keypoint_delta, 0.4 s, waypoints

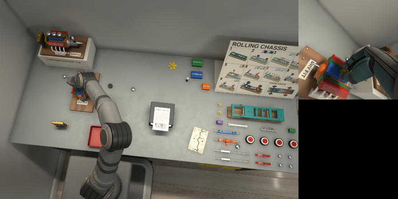R -350 1039 411, 3 99 11, -93 -1 35, 9, tips 13 25 105, 18 46 106, 4 46 105. Base. Camera 1153, 0 95 31, 100 0 0

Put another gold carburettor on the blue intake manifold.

R500508500492499503508500497t501510497i499492497m500496498 B500500500
